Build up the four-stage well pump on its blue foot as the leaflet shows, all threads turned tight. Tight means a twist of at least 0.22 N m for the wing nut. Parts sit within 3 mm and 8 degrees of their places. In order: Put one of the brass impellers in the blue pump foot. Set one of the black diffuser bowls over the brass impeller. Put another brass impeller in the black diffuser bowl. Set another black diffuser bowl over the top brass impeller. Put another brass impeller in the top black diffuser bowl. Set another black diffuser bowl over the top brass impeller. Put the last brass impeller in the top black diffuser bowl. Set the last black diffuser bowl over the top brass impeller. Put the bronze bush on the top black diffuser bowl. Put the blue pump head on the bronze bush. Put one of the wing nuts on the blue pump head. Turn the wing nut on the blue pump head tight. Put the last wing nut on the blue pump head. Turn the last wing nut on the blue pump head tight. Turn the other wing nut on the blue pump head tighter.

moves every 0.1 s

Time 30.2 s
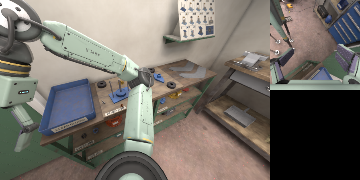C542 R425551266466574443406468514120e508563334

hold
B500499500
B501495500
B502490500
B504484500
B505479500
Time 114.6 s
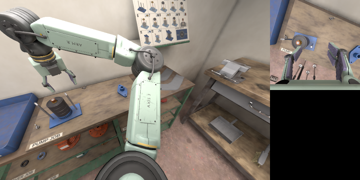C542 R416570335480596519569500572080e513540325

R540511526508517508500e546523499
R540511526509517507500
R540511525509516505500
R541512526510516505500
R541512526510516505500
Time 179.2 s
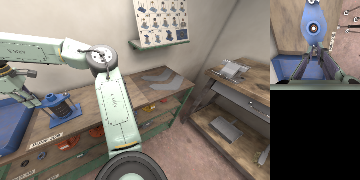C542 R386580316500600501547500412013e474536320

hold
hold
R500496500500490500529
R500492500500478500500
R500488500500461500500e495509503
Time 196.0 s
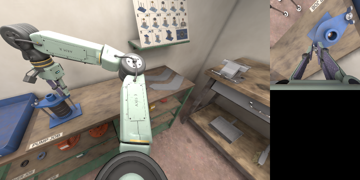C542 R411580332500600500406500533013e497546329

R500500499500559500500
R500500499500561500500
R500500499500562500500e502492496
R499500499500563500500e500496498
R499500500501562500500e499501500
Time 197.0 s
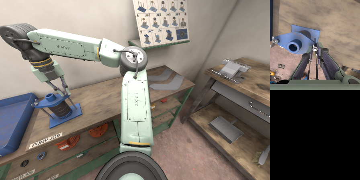C542 R411580332500600500575500566013e498540326

R499500500501521500500
hold
hold
R499499500500503500537
hold
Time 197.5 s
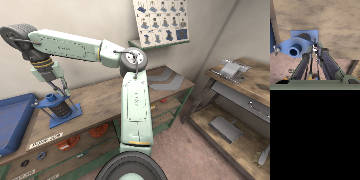C542 R411580332500600500586500552014e498541327

R500498500
R500496500
R501484500
R503471497500498500500
R513468487501492500500
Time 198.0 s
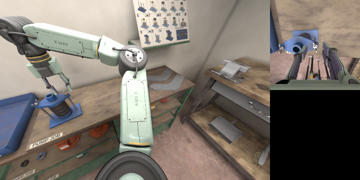C542 R411573332500600500586500551051e498538325

R522473478501486500500
R529480472500482499500
R530486472499481499500
R525491476499484499500
R519494482499488500500
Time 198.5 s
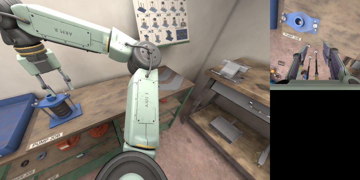C542 R424563319500600501568500573050e508535323

R510497490
R504499496
R500500499500500499500
hold
hold
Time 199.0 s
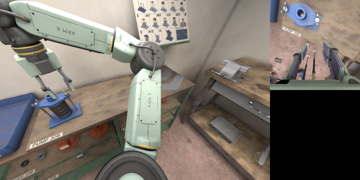C542 R427562316500600501564499577050e510535323

hold
hold
hold
hold
hold
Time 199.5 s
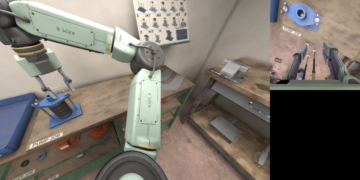C542 R427562316500600500564499577050e510535323

hold
hold
hold
hold
hold
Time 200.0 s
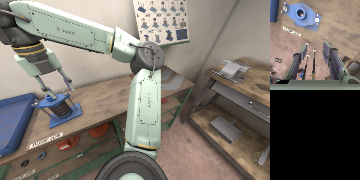C542 R427562316500600500564499577050e510535323

done
